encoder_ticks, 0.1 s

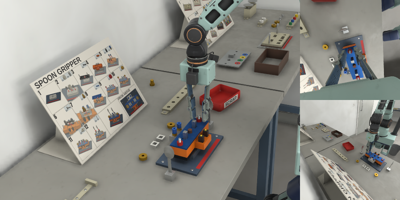R joints 15 13 15 124 -5 44 -76, 407 -9 102, 0 0 -100, -98 19 0, 30. Torso joints 293. Base. Camera 122 1139 814, 32 -82 -48, -94 -32 -8
2216,2195,2216,3456,1996,2550,1179,30,293,0,0,2048

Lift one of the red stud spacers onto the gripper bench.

2215,2203,2215,3460,1993,2539,1181,30,293,0,0,2048
